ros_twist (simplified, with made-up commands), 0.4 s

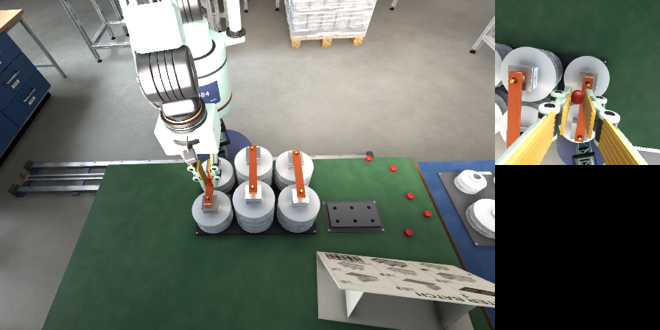R 682 -93 263, 0 2 -100, -34 -94 -2, 21. Base. Camera 1078 -78 852, -56 14 -82, 32 94 -6

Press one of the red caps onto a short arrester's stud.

twist: {linear: {x: -0.002, y: -0.046, z: -0.020}, angular: {x: 0.00, y: 0.00, z: 0.00}}
gripper: {position: 0.000}
cmd_vel: {linear: {x: 0.000, y: 0.000}, angular: {z: 0.000}}
